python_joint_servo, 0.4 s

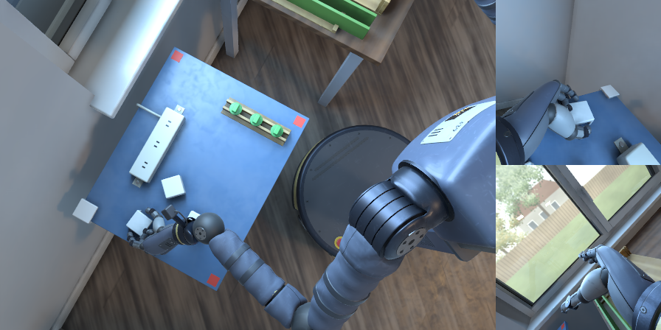R joints 4 30 -7 131 32 -36 85, 526 -138 328, 45 89 -10, 89 -44 13, 96, tips 15 -12 123, 21 106 124, 4 106 125, -13 107 122, -28 104 102. L joints -33 39 22 103 -11 -55 138, 363 642 34, 70 21 -68, 28 -96 0, 40, tips 15 -9 124, 15 -85 125, 6 -44 74, -10 -40 66, -21 -39 59. Torso joints 700. Base. Camera 228 411 1210, 8 -7 -99, -60 -80 1
right.servo_j([0.078, 0.524, -0.125, 2.281, 0.560, -0.622, 1.492])
right.gripper.move(0.096)
right.move_thumb(0.015, -0.012, 0.123)
right.move_index(0.021, 0.106, 0.124)
right.move_middle(0.004, 0.106, 0.125)
right.move_ring(-0.013, 0.107, 0.122)
right.move_little(-0.028, 0.104, 0.102)
left.servo_j([-0.578, 0.680, 0.388, 1.789, -0.194, -0.953, 2.402])
left.gripper.move(0.040)
left.move_thumb(0.015, -0.009, 0.124)
left.move_index(0.015, -0.085, 0.125)
left.move_middle(0.006, -0.044, 0.074)
left.move_ring(-0.010, -0.040, 0.066)
left.move_little(-0.021, -0.039, 0.059)
torso.move(0.700)
base.move(0.000, 0.000, 0.000)

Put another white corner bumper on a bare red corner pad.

left.gripper.move(0.031)
left.move_thumb(0.015, -0.015, 0.124)
left.move_index(0.015, -0.076, 0.125)
